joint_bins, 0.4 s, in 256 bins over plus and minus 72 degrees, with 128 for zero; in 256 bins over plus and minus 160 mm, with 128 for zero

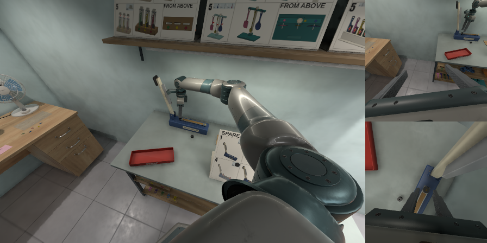R joints 78 46 -88 61 87 -78 143, 722 -465 127, 3 2 -100, 79 -62 1, 44. L joints 4 63 18 125 -91 74 -6, 535 385 343, 57 -52 -63, -62 -78 9, 128. Torso joints 802. Base. Head -36 43. Camera 122 -48 732, 59 -43 -68, -59 -81 0

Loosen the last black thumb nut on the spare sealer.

124 126 128 124 127 131 126 88 128 128 128 128 128 128 128 255 128 128 128 128 128 128
